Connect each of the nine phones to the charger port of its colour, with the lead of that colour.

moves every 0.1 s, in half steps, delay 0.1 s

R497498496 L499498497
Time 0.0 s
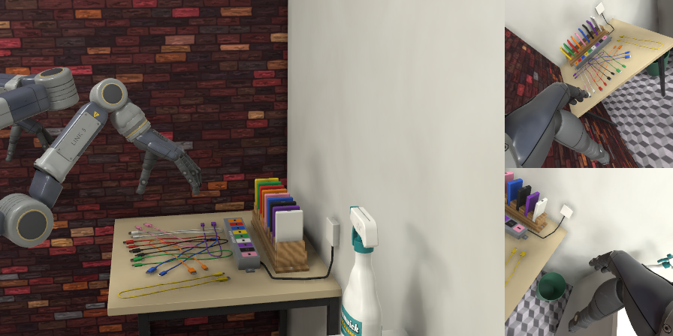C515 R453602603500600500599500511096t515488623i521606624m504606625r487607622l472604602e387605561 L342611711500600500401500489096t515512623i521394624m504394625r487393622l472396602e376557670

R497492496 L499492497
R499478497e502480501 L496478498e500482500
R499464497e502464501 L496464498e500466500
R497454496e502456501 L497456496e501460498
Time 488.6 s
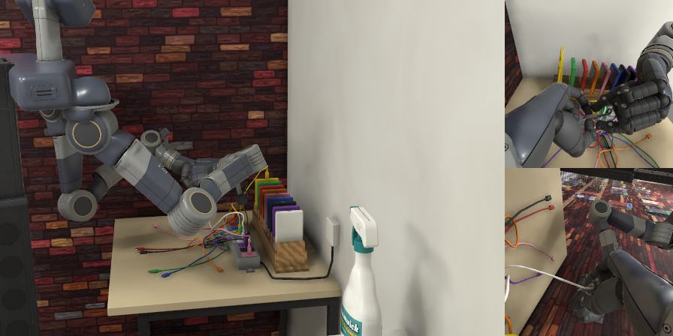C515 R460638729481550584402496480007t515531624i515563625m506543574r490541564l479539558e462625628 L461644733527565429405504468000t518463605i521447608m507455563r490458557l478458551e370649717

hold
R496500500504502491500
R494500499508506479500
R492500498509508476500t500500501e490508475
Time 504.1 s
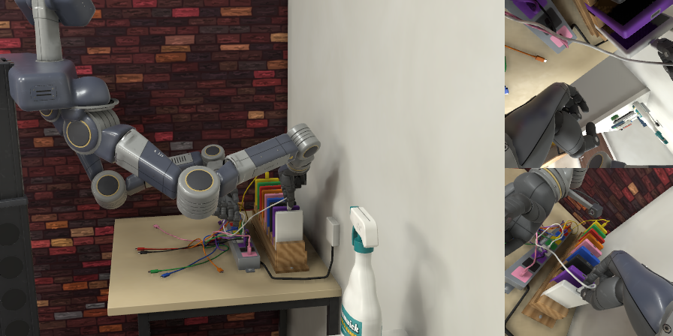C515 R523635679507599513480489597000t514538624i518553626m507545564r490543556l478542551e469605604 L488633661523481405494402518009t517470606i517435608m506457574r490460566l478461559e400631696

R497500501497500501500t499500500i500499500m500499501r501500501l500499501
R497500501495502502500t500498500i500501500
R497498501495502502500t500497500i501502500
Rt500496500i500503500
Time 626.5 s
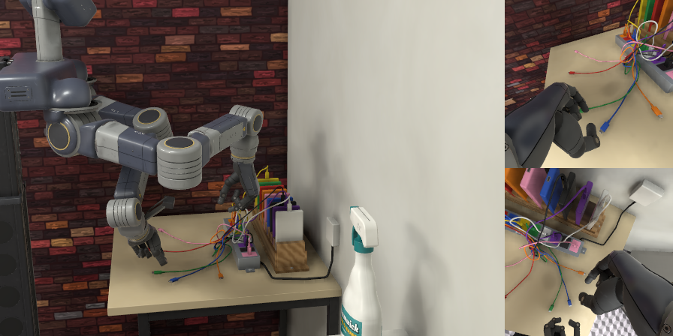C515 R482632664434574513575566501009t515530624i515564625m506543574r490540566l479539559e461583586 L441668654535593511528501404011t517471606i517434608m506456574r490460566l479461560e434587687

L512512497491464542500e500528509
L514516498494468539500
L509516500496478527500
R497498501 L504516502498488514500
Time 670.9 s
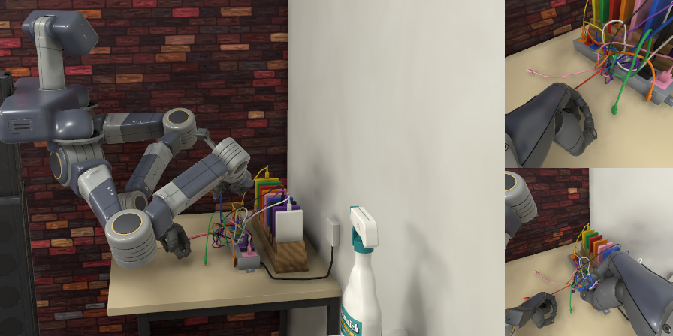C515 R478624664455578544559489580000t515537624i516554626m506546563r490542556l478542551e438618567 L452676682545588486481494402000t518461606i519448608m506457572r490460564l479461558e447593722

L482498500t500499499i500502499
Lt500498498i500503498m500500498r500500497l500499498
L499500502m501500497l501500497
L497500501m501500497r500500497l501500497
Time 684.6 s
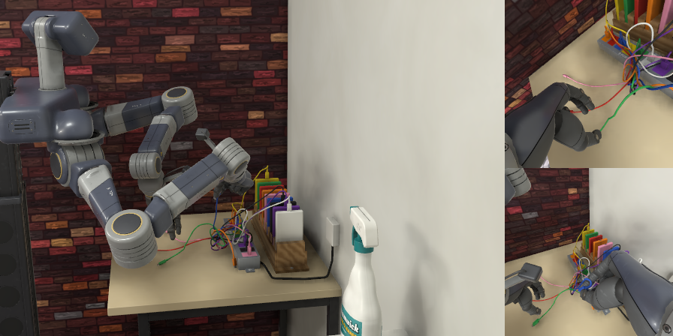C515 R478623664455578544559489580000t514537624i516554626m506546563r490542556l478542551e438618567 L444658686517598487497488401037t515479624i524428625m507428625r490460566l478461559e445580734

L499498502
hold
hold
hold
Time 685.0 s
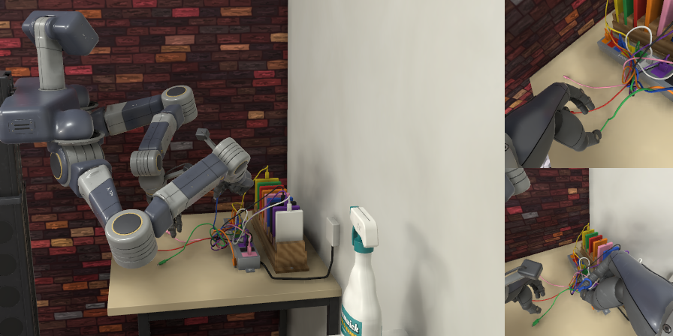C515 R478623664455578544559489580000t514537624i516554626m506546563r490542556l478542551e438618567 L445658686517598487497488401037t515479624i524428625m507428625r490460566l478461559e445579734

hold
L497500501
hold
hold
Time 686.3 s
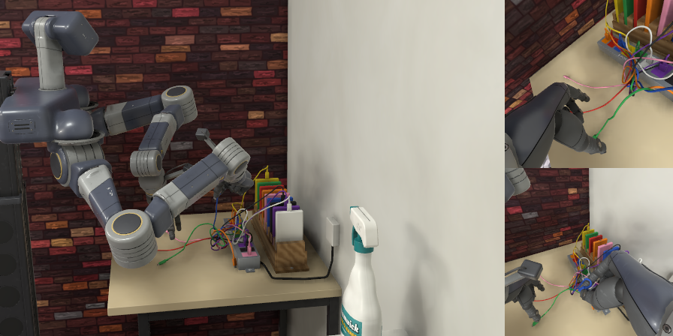C515 R478623664455578544559489580000t514537624i516554626m506546563r490542556l478542551e438618567 L445658686517598487497488401061t515503625i518400626m506455591r490460566l478461559e445579734

Lm500501490
Lm500500496
Lt500494501i500502501m500500498
R501498507498496495500 L497498488498502499500t500485502i500511502
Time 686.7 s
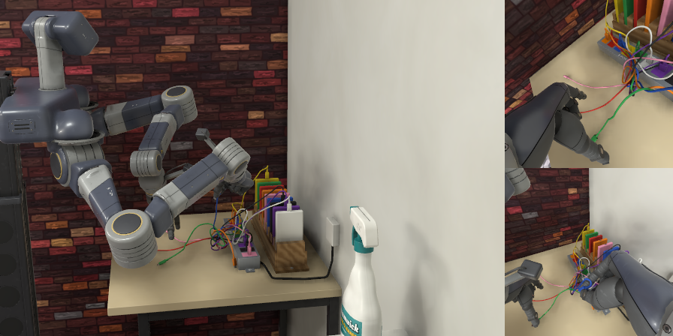C515 R478623664455578544559489580000t514537624i516554626m506546563r490542556l478542551e438618567 L445658686517598487497488401072t515512623i515394624m506457574r490460566l478461559e445579734

R504496515497492488500 L494494471495504497500t500484499
R507494519497490483500 L495496460477512493500t500488495i500512499
R508496521497488483500 L497502456456520486500t500490489i500511492e496500540
R508496524497488483500 L497504461445524480500t501489484i500511487e492498563
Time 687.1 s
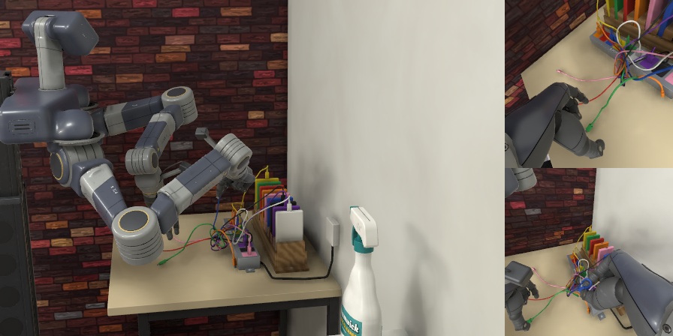C515 R479623666460582540553485583000t514537624i516554626m506546563r490542556l478542551e441617569 L444657679520595475490476403047t515494621i515409625m506456574r490460566l478461559e445579733

R509496527495488482500 L498504462444524478500t501489487i501512484
R511496528496486480500 L500504462446522474500t501487492i501510489
R513496528496486480500 L501504465449518473500t501490497i501511495
R516496532494486480500 L504504469453512473500t501489499i501510499
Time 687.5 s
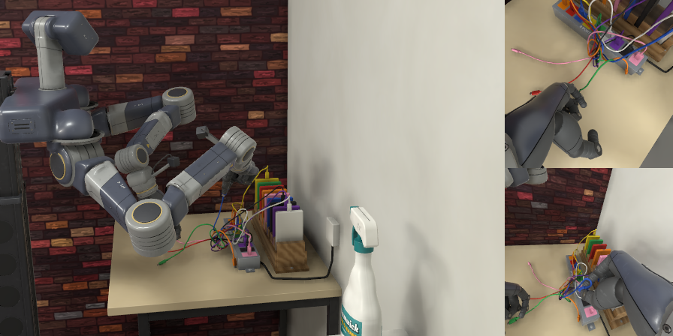C515 R483623672467588534542481589000t514537624i516554626m506546563r490542556l478542551e447614573 L445658669527572436468444423024t516480607i516424608m506456574r490460566l478461559e444581745

R517496535495486478500 L508504470457506470500t500498500i500501499
R518496537495486478500 L508504473457502469500t500500499i501502498m500500499r500500499l501500499
R520496541495486478500e535478534 L509504476459496469500t500503500i501505500m500500501r500501500l501500500
R521496543493484477500e536474537 L515502478464488469500t500499500i500504501m500500501r500500501
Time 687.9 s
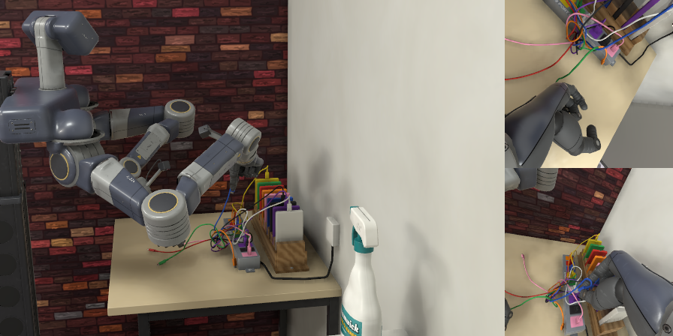C515 R487622679479594527529479593000t514537624i516554626m506546563r490542556l478542551e454611579 L447657661536541416451432446017t517475606i517430607m506456574r490460566l479461559e443592752

R521498543493484477500e536472541 L519500478465478470500t500497500i500504501r500500501l500500501
R524498543492486479500 L523496480470468475500t501496500
R525500541492488479500 L527492482473458483500t500500499m500500499r500500499
R523500540491488478500 L532488489477450493500t500497499i501505498m500500498r500500498l500500499
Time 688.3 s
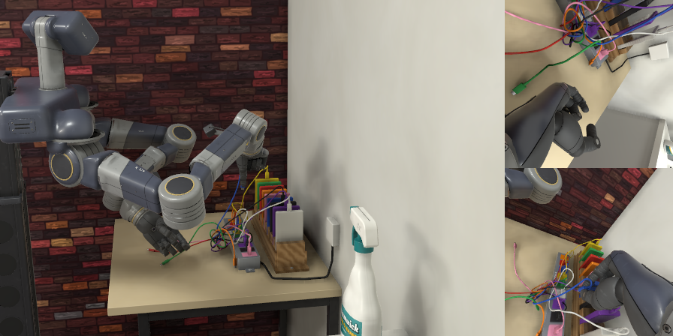C515 R494622688492598520515481597000t514537624i516554626m506546563r490542556l478542551e461605588 L453656657557512419447430452012t517472606i517435608m506456575r490460567l479461560e442610748

R521502539491490478500 L533484496480446506500t500499500i500501500m500500499r500500499l501500500
R522502537491490478500 L531482504482446518500t500497500i500503499l500500499e486552460
R525502536489490477500 L529482509483448527500t500500501i499498501m500500501r500500501l500500501
R525502536489490477500 L525478517481454535500
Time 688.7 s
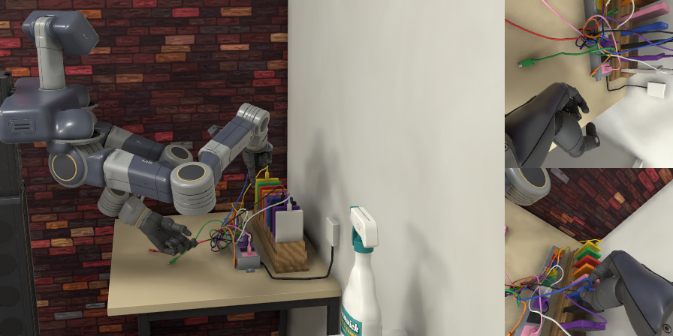C515 R500623696506599513504487599000t514537624i516554626m506546563r490542556l478542551e467601596 L462653657584507446474419447009t517470606i518437607m506457573r490460565l479461559e439624737

R523504535489492477500 L524476520479460539500i500498501
R514502522492494485500 L515484514485474526500
R505498509 L504492506
L497496501499500502500
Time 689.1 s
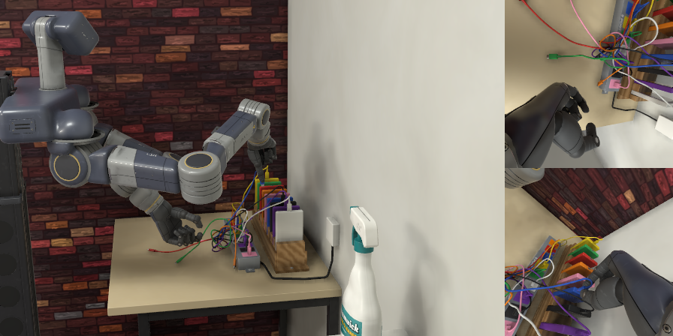C515 R505624702519598506497494600000t514537624i516554626m506546563r490542556l478542551e470597604 L467650661592522467505411455010t517471607i518435608m506457574r490460566l479461560e438628733

R496498500
hold
hold
hold
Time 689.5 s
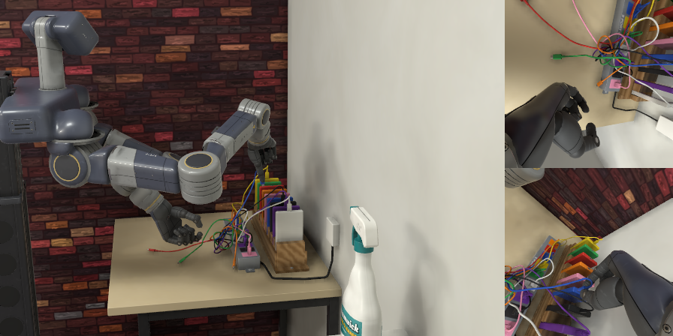C515 R505624701519598506497494600000t514537624i516554626m506546563r490542556l478542551e470597604 L466650661591523466505411455010t517471607i518435608m506457574r490460566l479461560e438628734

hold
L500498500
hold
hold
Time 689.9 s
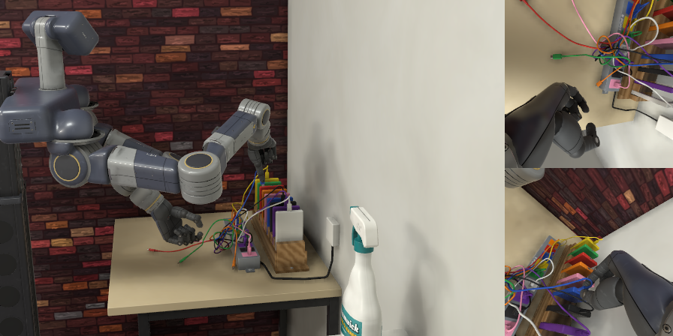C515 R505624701519598507497494600000t514537624i516554626m506546563r490542556l478542551e470597604 L467649661591523466505411455010t517471607i518435608m506457574r490460566l479461560e438628734

hold
hold
hold
hold
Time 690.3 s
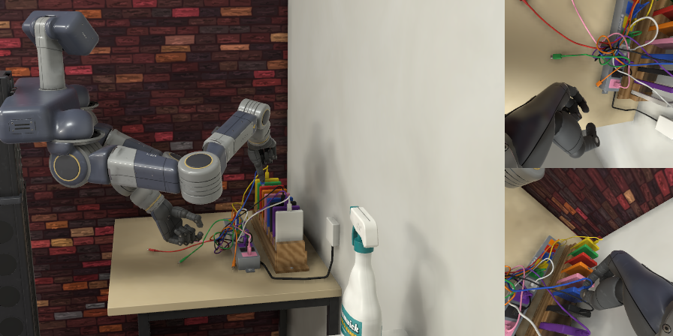C515 R505624701519598507497494600000t514537624i516554626m506546563r490542556l478542551e470597604 L467649661591523466505411455010t517471607i518435608m506457574r490460566l479461560e438628734

hold
hold
hold
R498500504499500497500 L499498502496498503500
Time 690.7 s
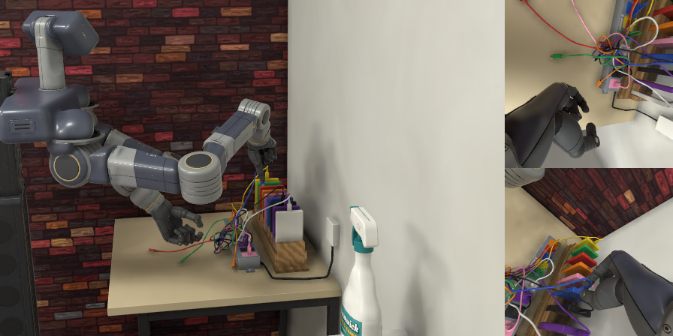C515 R505624701519598507497494600000t514537624i516554626m506546563r490542556l478542551e470597604 L467649661591523466505411455010t517471607i518435608m506457574r490460566l479461560e438628734

R509504513495498491500 L508488515487488518500
R522508524492494485500e509482528 L517478528476480537500
R532512526491494482500 L525476536467480546500
R533514523493494486500 L529476541462486546500
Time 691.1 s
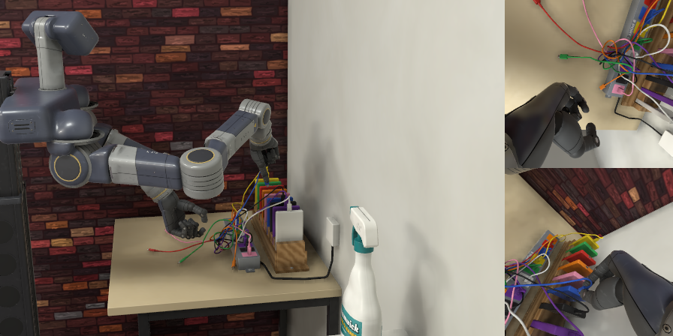C515 R509625704526597503494498600000t514537624i516554626m506546563r490542556l478542551e471595607 L469647665589536471526409468010t517471607i518435608m506457574r490460566l479461560e437629736

R533518518496496489500 L535474543459490545500
R532520513497498492500 L540476546454494540500
R518520509 L546478547451500537500
R505518503 L555480548449502533500
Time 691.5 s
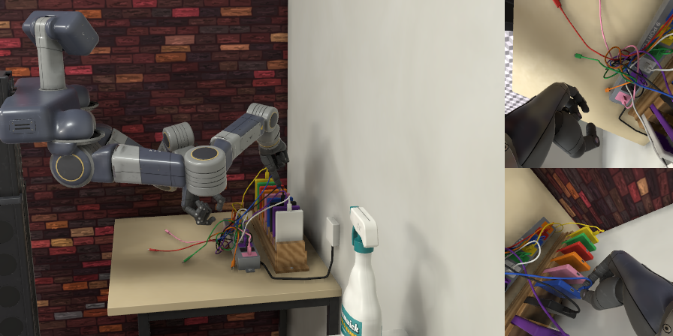C515 R516630708532595501492502600000t514537624i516554626m506546563r490542556l478542551e472595613 L477643674576553462556417499010t517471607i518435608m506457574r490460566l479461560e432633746

R497510501 L563482544447504528500
L564486537447504523500
L551492527454504518500
L532496516468504511500
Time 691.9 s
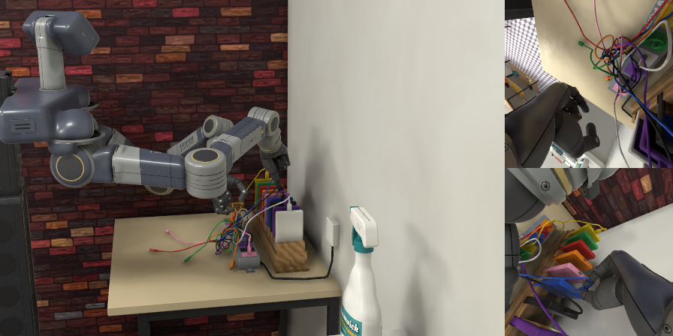C515 R517632708533595501492502600000t514537624i516554626m506546563r490542556l478542551e472597614 L491639682564548440572436526010t517471607i518435608m506457574r490460566l479461560e427637753

L515498505484502506500
hold
hold
hold
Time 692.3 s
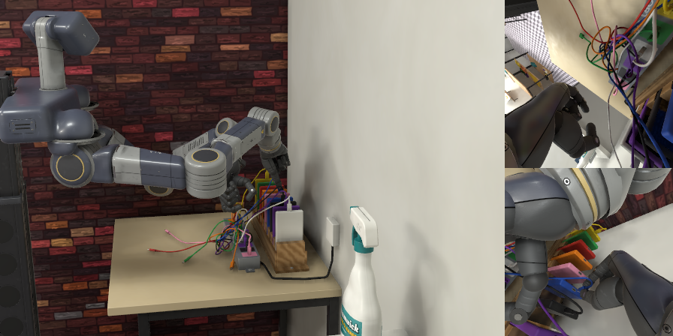C515 R516632708533595501492502600000t514537624i516554626m506546563r490542556l478542551e472597614 L494639683561543434575443532010t517471607i518435608m506457574r490460566l479461560e426638752

L497500501
hold
R498500499
R499500497 L496500498
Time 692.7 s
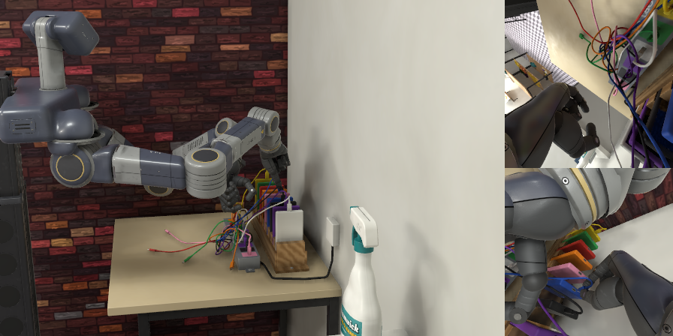C515 R516632708533595501491502600000t514537624i516554626m506546563r490542556l478542551e472597614 L494639683561544434575442532010t517471607i518435608m506457574r490460566l479461560e426638752

hold
hold
hold
R500502500504502515500
R504506500506504529500
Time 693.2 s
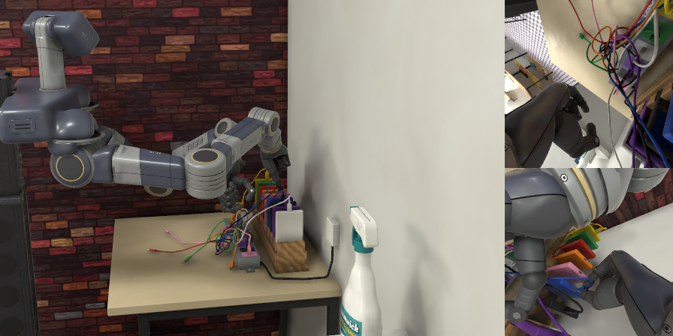C515 R517632708533595501491502600000t514537624i516554626m506546563r490542556l478542551e472597614 L494639683561544434575442532010t517471607i518435608m506457574r490460566l479461560e426639752

R504506500506506529500
R504502500505506522500
R502500501504506520500
R503500499502508519500e502498519
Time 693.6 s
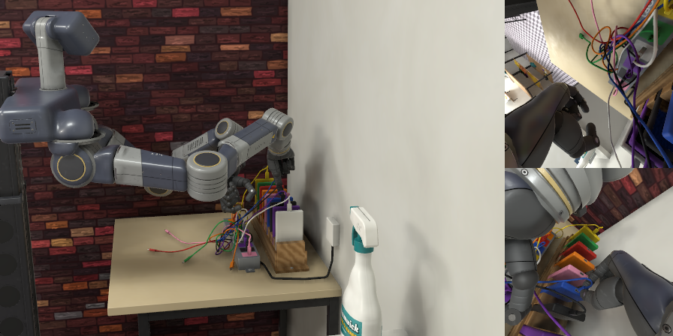C515 R517633708513599504495496600000t514537624i516554626m506546563r490542556l478542551e472599618 L494639683561544434575442532010t517471607i518435608m506457574r490460566l479461560e426639752

R506502501500508524500
R509502500500506527500
R504502500500502518500
R498500499
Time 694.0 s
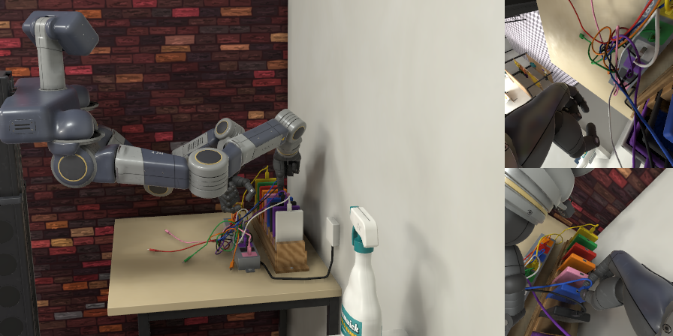C515 R518634708496600505501495600000t514537624i516554626m506546563r490542556l478542551e473599623 L494639683561544434575442532010t517471607i518435608m506457574r490460566l479461560e426639752

hold
hold
hold
hold
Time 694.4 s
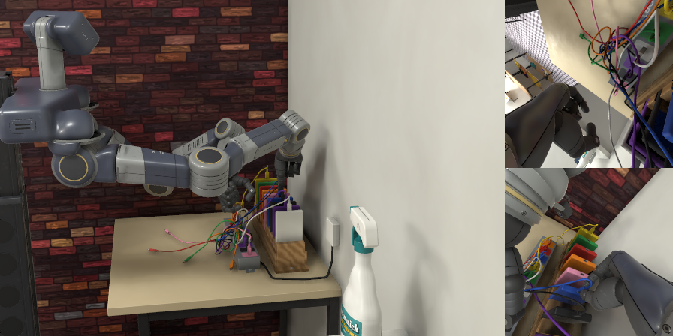C515 R518634708493600505501495600000t514537624i516554626m506546563r490542556l478542551e473599624 L494639683561544434575442532010t517471607i518435608m506457574r490460566l479461560e426639752

R500498500500496504500
R502498501502492510500
R499498502501494512500
R499498502498498508500
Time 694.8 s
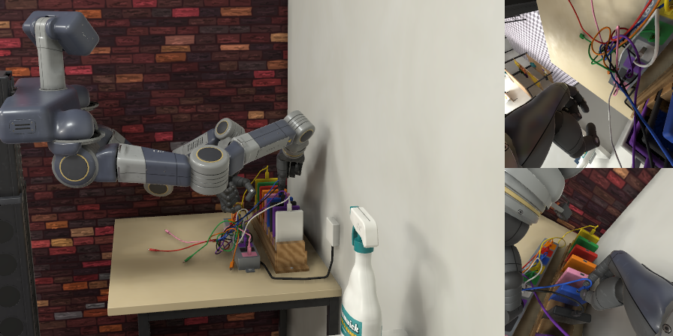C515 R519634708488599505498495600000t514537624i516554626m506546563r490542556l478542551e473599627 L494639683561544434575442532010t517471607i518435608m506457574r490460566l479461560e426639752

hold
hold
hold
R496500498502500501500
